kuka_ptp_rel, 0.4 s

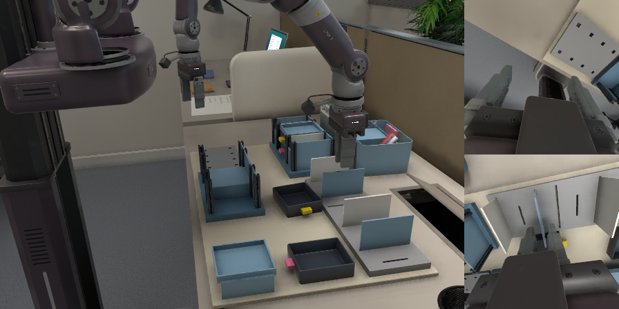R joints -9 71 20 49 0 41 9, 565 -104 121, 0 0 -100, 0 -100 0, 22. L joints 40 28 43 117 -1 -7 -19, 242 340 176, -1 -1 -100, 34 -94 0, 94. Torso joints 840. Base. Camera 194 -982 534, 11 92 -39, 99 -14 -5

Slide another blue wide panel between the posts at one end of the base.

R: PTP_REL {A1 0.05, A2 0.80, A3 -0.30, A4 -0.64, A5 0.01, A6 0.15, A7 -0.06}
L: PTP_REL {A1 -0.07, A2 0.02, A3 -0.02, A4 -0.04, A5 0.12, A6 0.05, A7 -0.05}
